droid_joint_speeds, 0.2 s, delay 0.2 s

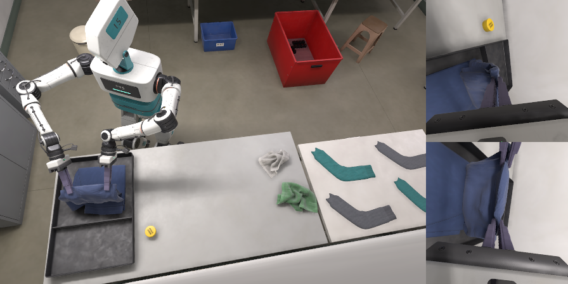R joints 95 35 -98 88 72 -35 -53, 681 -57 190, 65 47 -60, 57 23 79, 8. L joints 115 19 -120 105 -127 72 25, 616 102 190, 78 14 -60, 57 23 79, 7. Torso joints 324. Base. Camera 848 620 1429, -45 -6 -89, -27 96 7

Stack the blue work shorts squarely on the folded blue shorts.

[-0.03, 0.06, -0.01, 0.11, -0.11, 0.01, 0.10, 0.96, -0.02, -0.02, 0.00, 0.06, -0.03, 0.05, 0.08, 0.96, 0.000, 0.000, 0.000, 0.00]
